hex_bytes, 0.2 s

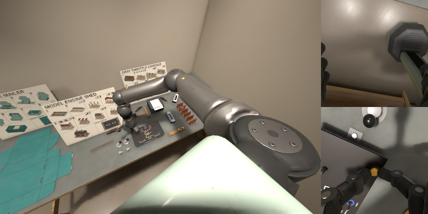R -192 680 378, 1 100 1, -82 0 57, 8, tips 0 -14 144, 23 85 142, 0 12 146, -23 84 143. L -547 357 -135, 0 100 0, 82 0 57, 126, tips 0 76 145, 23 -74 147, 0 -74 147, -23 -74 147. Base. Head -34 49. Camera 740, 0 75 66, 100 0 0

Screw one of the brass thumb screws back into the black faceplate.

7FA7F98017ED7F1D26FFF8007F280E800800800800828818800800800800800800800800800000800800800800800800800800800800800800800800800800800
